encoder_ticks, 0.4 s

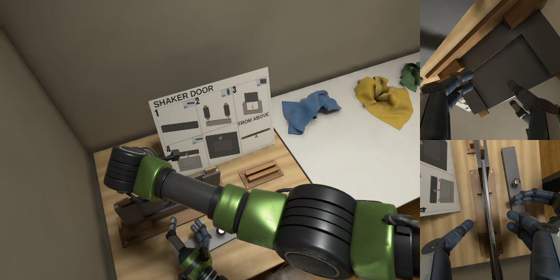R joints -59 51 34 144 72 46, 479 286 193, -3 -31 -95, -97 -23 10, 59, tips 0 -39 146, 12 37 146, -12 37 147. L joints -35 -30 90 -106 -82 -12, 393 250 119, 93 18 -32, 7 77 63, 57, tips 0 38 145, 12 -37 146, -12 -36 147. Torso joints 800. Camera 152 217 858, 57 -8 -82, -12 -99 1
1377,2624,2435,3683,2869,2573,59,0,-39,146,12,37,146,-12,37,147,1655,1702,3077,844,1119,1913,57,0,38,145,12,-37,146,-12,-36,147,800

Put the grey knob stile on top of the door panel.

1456,2457,2842,3744,2970,2527,60,0,-39,146,12,38,146,-12,38,147,1638,1671,3204,965,1248,1685,58,0,38,146,12,-37,146,-12,-37,147,800
